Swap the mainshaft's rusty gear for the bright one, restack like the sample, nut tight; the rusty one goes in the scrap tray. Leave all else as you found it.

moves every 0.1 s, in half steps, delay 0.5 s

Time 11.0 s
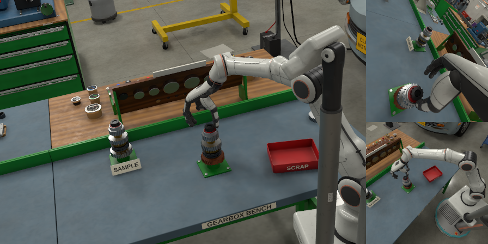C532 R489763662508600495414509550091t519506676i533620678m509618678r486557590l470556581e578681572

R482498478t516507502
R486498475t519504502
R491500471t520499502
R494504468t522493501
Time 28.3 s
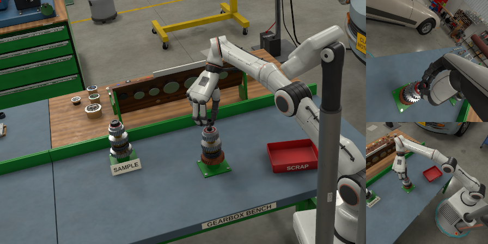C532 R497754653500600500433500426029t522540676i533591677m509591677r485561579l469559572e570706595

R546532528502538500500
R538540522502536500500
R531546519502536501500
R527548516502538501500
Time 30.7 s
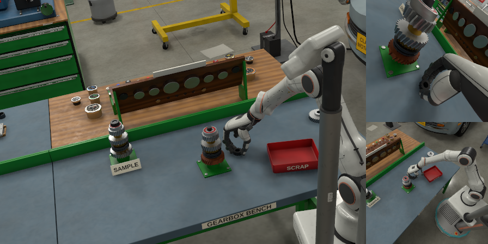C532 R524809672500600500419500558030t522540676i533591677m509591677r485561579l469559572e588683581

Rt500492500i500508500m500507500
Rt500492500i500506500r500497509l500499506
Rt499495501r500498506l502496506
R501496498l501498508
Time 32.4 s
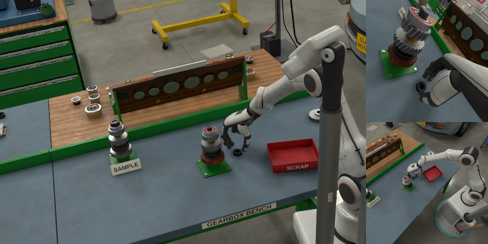C532 R524803672500600500419500558048t521532677i534601678m509601678r486557594l470555585e589681578

hold
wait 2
Rt500498500i500502501m500499499
Rt500488502i498514503m499487492
Rt500472502i495530502m498472470
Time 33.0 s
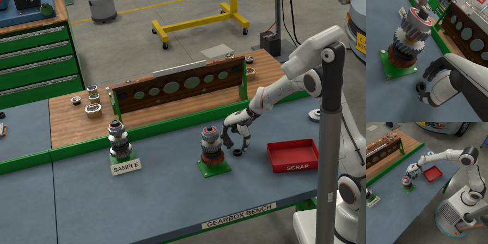C532 R523803672500600500419500558048t521532677i534601678m509601678r486557594l470555585e589681578

Rt500465500i492534499m499464445
Rt500467497i490527497m501476440
Rt500478496i493518496m502491462
Rm501498488
Rm500500496
hold
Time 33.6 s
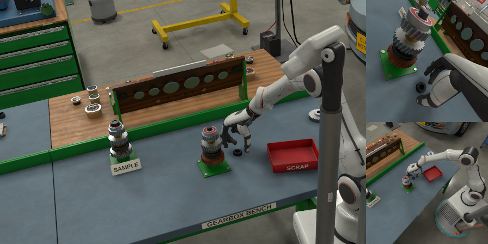C532 R523803672500600500419500558068t521512679i530624681m507578657r486557594l470555585e589681578

hold
hold
R501480498
R501458498499502502500t500509502i499498501
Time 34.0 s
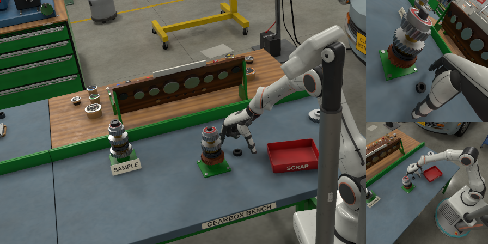C532 R523803672500600500419500558099t521485675i522648676m509561609r486557594l470555585e589681578

R501428498497504505500t500514502i499492502
R501408498493504506500t500516501i500489502
R497392495490506509500t500511500i500489500
R492390492486506510500t500510499i500495498
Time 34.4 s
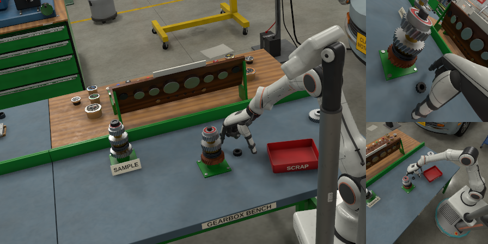C532 R523803672500600500419500558100t521484675i522648676m509562606r486557594l470555585e589681578

R485392487484508510500t500512500
R477396483484508512500t500506500i500495499
R467408475486508512500t500506500i500489500
R459422469488506509500i500496500l500500499
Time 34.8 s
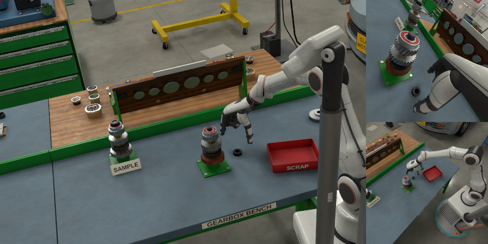C532 R523787671496600497420499560077t521500677i521634680m509562605r486557594l470555585e592677573

R452442462488506509500t501516499i501486500m500500497r500501497l500501497
R444454458488506509500t500502500i500496500m500501500r500501500l501500500
R440472457492506508500t500509500i500488500m500500499r500500499l501500500
R440490457492504508500t499493500i499502500m500500502r500500502l500499501
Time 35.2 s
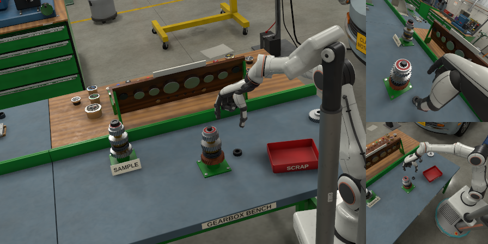C532 R517764668487598487424499565063t521511677i521628678m509562605r486557594l470555585e594674568

R457522465494502508500t500495500i500503500r500500501
R477550481495502505500
R492566492
R499570496
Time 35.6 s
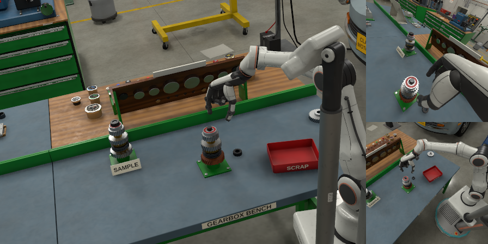C532 R506753660480596480428500569049t522519676i522617678m509562604r486557593l470556584e593673564

R503556497
R504536499
R504516499
hold
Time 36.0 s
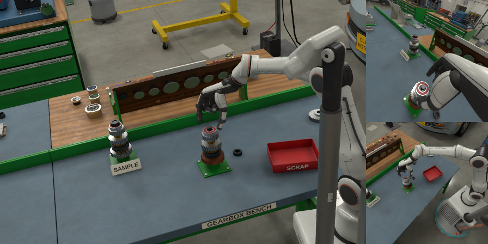C532 R497759654476594476429500570054t521515676i521618678m509562606r486557594l469555584e591673563

hold
hold
R500498498
Rt500504500i500497500
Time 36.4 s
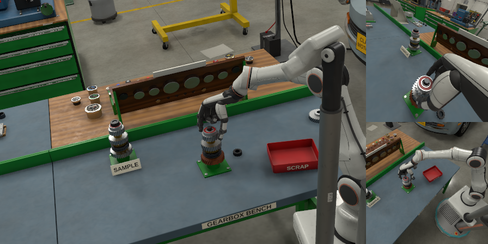C532 R497770654476594476429500570054t521515676i521619678m509562606r486557594l469555584e589674566

R500498498t500510500i500492500
Rt500513500i500488500
Rt500511500i500488500
Rt500498500i500498500
Rt500511498i501487498m500500498r500500498l501501499
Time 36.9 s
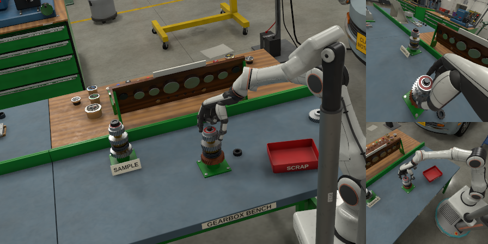C532 R496770654476594476429500571054t521515676i521619678m509562606r486557594l469555584e589675566

Rt502527494i503473494m500499495r500500496l501501496
Rt503539490i504463490r500500496
R502494500t503538491m500500495r500500496l501501496
R502488500t503540490i505460489m500500495r500500496l501501496
R501480498r500501496
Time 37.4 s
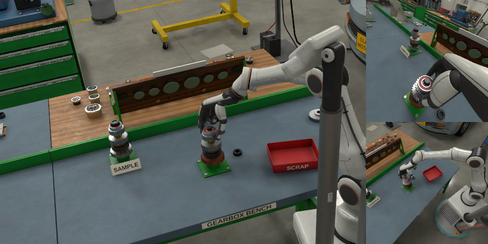C532 R496770654476594476429500571041t522523677i521609678m509562606r486557594l469555584e589675566

R501472498m501500496r500501496l500501497
R502462500m501500496r500501496l500501497
R504442499
R506416501t506541489m500501496r499501496l500501497
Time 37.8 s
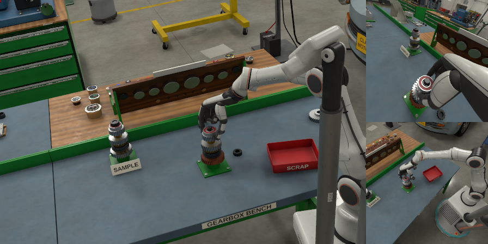C532 R496770654476594476429500570038t522525676i521607678m509561599r486557589l470557580e589675566

R508414506500502500500
R506432517
R510464541500502500500m500502498r500502498l500501499
R518484564500502500500
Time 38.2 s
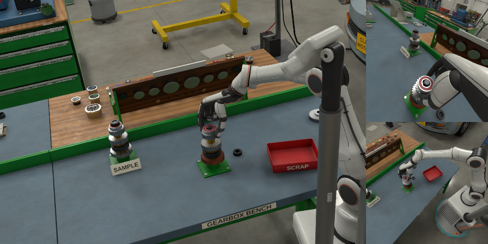C532 R496767654476594476429500571038t519525676i521607678m510561594r486558584l470558575e589674565

R523506577498504500500
R521520577
R520536575500506502500
R519546568502508501500
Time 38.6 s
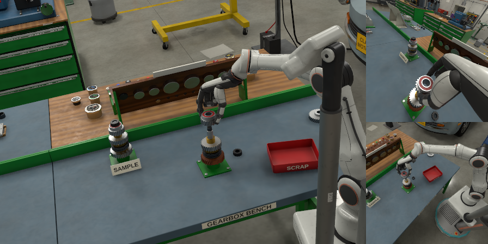C532 R497751656476594477430500571038t521525676i521607678m509562591r486559581l469559573e591673563

R516558556502508501500
R514568548502506501500
R511580538502506500500
R510586531502508500500
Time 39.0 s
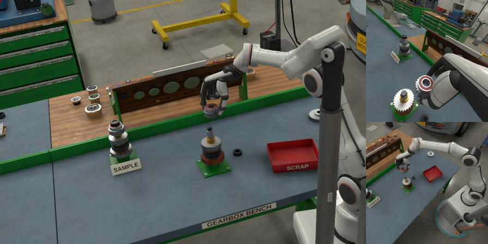C532 R501755673475594476431501573039t521525676i521607678m509564589r486560579l469560572e589679574

R508594523502508501500
R506596517502508501500
R507600511
R505596505502506501500
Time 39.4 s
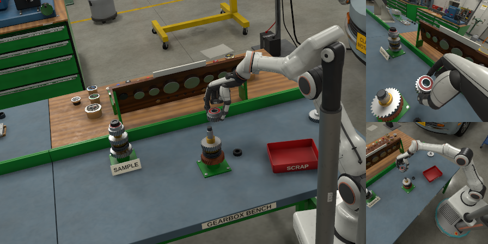C532 R503769686474594477435501576039t521525676i521607678m509564589r486560579l469560572e587686584

R504578501
R504556499502504500500
R503534497
R501524498t503531493i503470493r500501500
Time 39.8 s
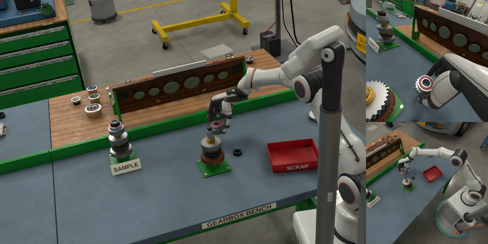C532 R504790691473594479439501579039t521525676i521607678m509564589r486560579l469560572e584693591

R501510498t501511499i501490499
Rt500499500i500501500r500499500
Rr500499500
Rt499498500i500501500
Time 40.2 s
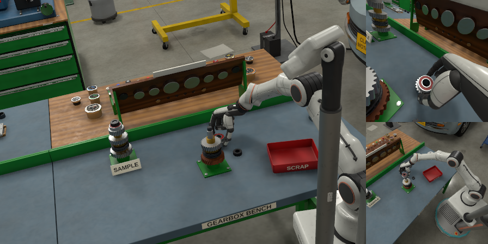C532 R505807692473594480441500580039t521525676i521607678m509564589r486560579l469560572e582699596

Ri500501500
Rt500494500i501505500m500499502r500500502l500499502
Rt500489500i500512500m500499508r500499502l500500504
Rt500488500i500510500m500497511r500498508l500498505
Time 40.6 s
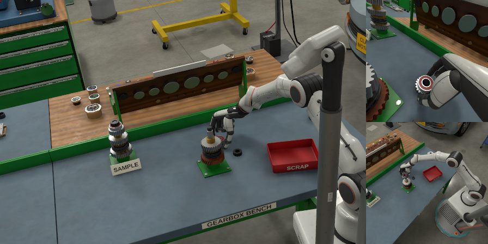C532 R505809692473594480441500581042t521524677i521609678m509564589r486560580l469560572e582701597

Ri500504500m499498510r500498506l501497508
Ri500499500m499500508l501498505
Rr500500503
Rt501500500r500500503l501500502
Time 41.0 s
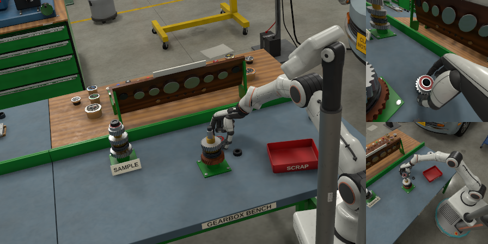C532 R505809692473594480441500581047t521520677i522613678m509563590r486560581l468559573e582701597

Rt500501500m500500501
Rt500502500r500500503l500500502
R502494500t500503500m500500501r500500503l500499502
R502480500t500504500r500500503
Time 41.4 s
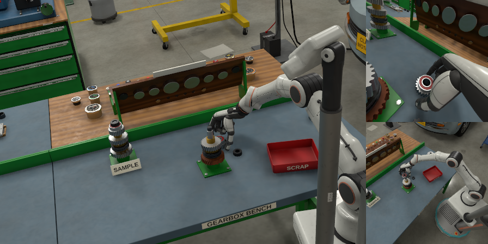C532 R505809691473594480441500581059t521511677i521620678m509561602r486557587l469556581e582701597

R501460498t500498500i500504500l501499501
R501432496500498502500t500493500i500508500
R501412494500496500500
R502398491500494500500
R501394485498494500500
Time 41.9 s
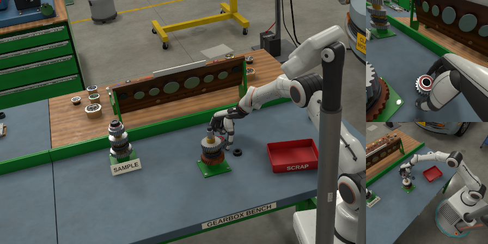C532 R505809692473594480441500581058t521512677i521619678m508562605r486557592l469556583e582701597

R499394480498494500500
R495396472500492498500
R493402463500492498500
R493412454498494500500
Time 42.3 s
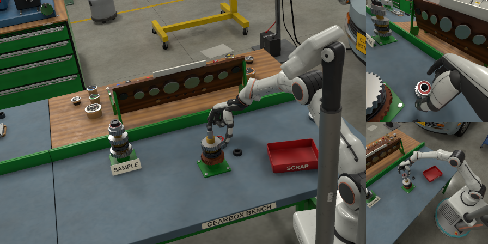C532 R504796691472594480440499580066t521507677i521626678m508562606r486557593l470555585e584696593

R491424445498494500500
R486432433498492500500
R483446420500492500500
R483458412500494500500
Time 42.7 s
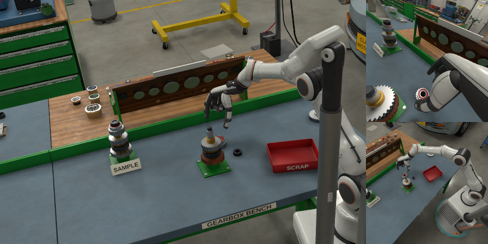C532 R504774687473594479436499577067t521506677i521627678m508562606r486557593l470555585e586688586

R483476412498494500500
R485496421498494499500
R491526445
R494552466498496500500
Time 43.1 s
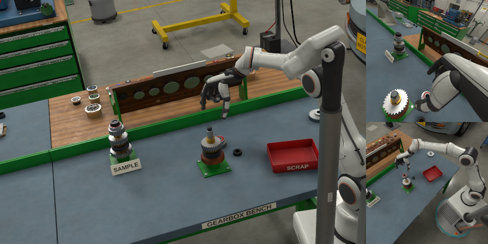C532 R501757676474594478433499574067t521506677i521627678m508562606r486557593l470555585e588680577

R499580488
R501596496
R503592497
R504572499
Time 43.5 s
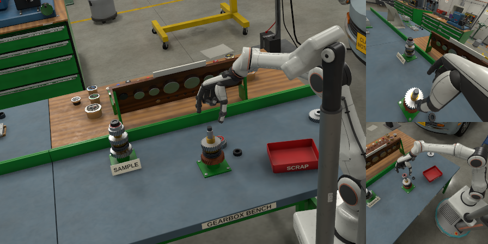C532 R497752658475594477430499572067t521506677i521627678m508562606r486557594l470555585e591673565

R504550499
R501536498
R501514498
hold
